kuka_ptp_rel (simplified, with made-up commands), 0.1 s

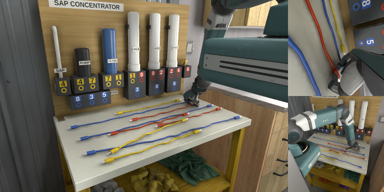R joints 27 81 82 -30 -45, 613 -297 -1, 7 -51 -86, 99 12 1, 2, tips 18 35 105, 19 59 107, 6 44 71. Torso joints 877. Camera -136 478 404, 82 -48 -32, -51 -86 1

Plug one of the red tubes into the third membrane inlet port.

PTP_REL {A1 0.00, A2 0.00, A3 -0.05, A4 0.05, A5 0.00}
GRIP(0.0)
